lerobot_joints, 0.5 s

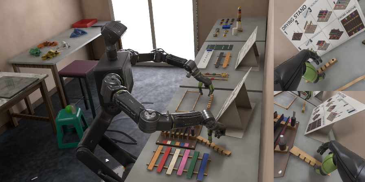R joints 70 48 -82 72 101 -50 -33, 572 -247 67, -7 2 -100, 66 75 -3, 44, tips 15 17 125, 24 76 125, 6 76 125, -10 40 66, -21 39 59. L joints 65 49 -75 94 56 -54 32, 568 212 97, 0 -1 -100, -95 31 -1, 35, tips 15 -22 125, 24 -71 126, 6 -71 126, -10 -40 66, -21 -39 60. Torso joints 420. Base. Camera 430 -1547 1051, -16 88 -45, 98 12 -13
{"right_j1.pos": 69.9, "right_j2.pos": 47.8, "right_j3.pos": -81.8, "right_j4.pos": 72.2, "right_j5.pos": 101.4, "right_j6.pos": -49.5, "right_j7.pos": -33.1, "right_grip.pos": 46, "right_thumb_x.pos": 14.8, "right_thumb_y.pos": 17.1, "right_thumb_z.pos": 124.6, "right_index_x.pos": 23.6, "right_index_y.pos": 76.1, "right_index_z.pos": 125.2, "right_middle_x.pos": 6.0, "right_middle_y.pos": 76.5, "right_middle_z.pos": 125.3, "right_ring_x.pos": -10.3, "right_ring_y.pos": 40.4, "right_ring_z.pos": 66.2, "right_little_x.pos": -21.0, "right_little_y.pos": 39.2, "right_little_z.pos": 59.2, "left_j1.pos": 65.4, "left_j2.pos": 49.3, "left_j3.pos": -74.6, "left_j4.pos": 94.4, "left_j5.pos": 55.6, "left_j6.pos": -54.0, "left_j7.pos": 32.0, "left_grip.pos": 36, "left_thumb_x.pos": 14.7, "left_thumb_y.pos": -21.8, "left_thumb_z.pos": 125.0, "left_index_x.pos": 23.7, "left_index_y.pos": -71.3, "left_index_z.pos": 125.7, "left_middle_x.pos": 6.4, "left_middle_y.pos": -71.4, "left_middle_z.pos": 125.6, "left_ring_x.pos": -9.8, "left_ring_y.pos": -40.0, "left_ring_z.pos": 66.2, "left_little_x.pos": -21.1, "left_little_y.pos": -38.7, "left_little_z.pos": 59.9, "t1.pos": 420.2, "forward.pos": 0.0, "left.pos": 0.0, "turn_left.pos": 0.0}

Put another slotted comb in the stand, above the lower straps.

{"right_j1.pos": 65.9, "right_j2.pos": 46.7, "right_j3.pos": -81.2, "right_j4.pos": 69.8, "right_j5.pos": 101.6, "right_j6.pos": -46.9, "right_j7.pos": -36.2, "right_grip.pos": 46, "right_thumb_x.pos": 14.9, "right_thumb_y.pos": 17.1, "right_thumb_z.pos": 124.6, "right_index_x.pos": 23.5, "right_index_y.pos": 76.7, "right_index_z.pos": 125.1, "right_middle_x.pos": 6.0, "right_middle_y.pos": 76.6, "right_middle_z.pos": 125.3, "right_ring_x.pos": -10.3, "right_ring_y.pos": 40.5, "right_ring_z.pos": 65.8, "right_little_x.pos": -21.4, "right_little_y.pos": 39.2, "right_little_z.pos": 58.7, "left_j1.pos": 65.4, "left_j2.pos": 49.4, "left_j3.pos": -74.6, "left_j4.pos": 94.4, "left_j5.pos": 55.6, "left_j6.pos": -53.9, "left_j7.pos": 32.0, "left_grip.pos": 36, "left_thumb_x.pos": 14.8, "left_thumb_y.pos": -21.8, "left_thumb_z.pos": 125.0, "left_index_x.pos": 23.7, "left_index_y.pos": -71.4, "left_index_z.pos": 125.7, "left_middle_x.pos": 6.3, "left_middle_y.pos": -71.5, "left_middle_z.pos": 125.5, "left_ring_x.pos": -9.8, "left_ring_y.pos": -40.1, "left_ring_z.pos": 66.1, "left_little_x.pos": -20.8, "left_little_y.pos": -38.7, "left_little_z.pos": 60.0, "t1.pos": 420.2, "forward.pos": 0.1, "left.pos": -0.1, "turn_left.pos": 0.0}
